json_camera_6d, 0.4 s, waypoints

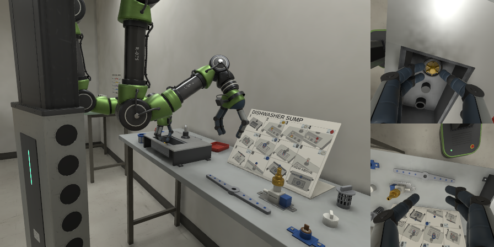R 161 31 845, -4 98 19, -74 -16 65, 51, tips 0 -34 145, 12 34 147, -12 34 147. L -117 94 1311, -3 98 20, 70 -12 71, 28, tips 0 23 145, 12 -22 146, -12 -22 146. Base. Camera 413, 4 -98 -19
{"right": {"position": [0.161, 0.031, 0.845], "rotation": [-0.669, 0.117, -0.734, -0.742, -0.161, 0.650], "gripper": 0.051, "thumb": [0.000, -0.034, 0.145], "index": [0.012, 0.034, 0.147], "middle": [-0.012, 0.034, 0.147]}, "left": {"position": [-0.117, 0.094, 1.311], "rotation": [-0.717, -0.163, 0.678, 0.696, -0.123, 0.707], "gripper": 0.028, "thumb": [0.000, 0.023, 0.145], "index": [0.012, -0.022, 0.146], "middle": [-0.012, -0.022, 0.146]}, "base": [0.000, 0.000, 0.000]}

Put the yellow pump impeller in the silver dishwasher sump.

{"right": {"position": [0.161, 0.031, 0.845], "rotation": [-0.669, 0.118, -0.734, -0.742, -0.161, 0.650], "gripper": 0.051, "thumb": [0.000, -0.034, 0.145], "index": [0.012, 0.033, 0.146], "middle": [-0.012, 0.033, 0.146]}, "left": {"position": [-0.118, 0.087, 1.309], "rotation": [-0.717, -0.162, 0.678, 0.696, -0.124, 0.707], "gripper": 0.031, "thumb": [0.000, 0.023, 0.145], "index": [0.012, -0.027, 0.147], "middle": [-0.012, -0.022, 0.146]}, "base": [0.000, 0.000, 0.000]}
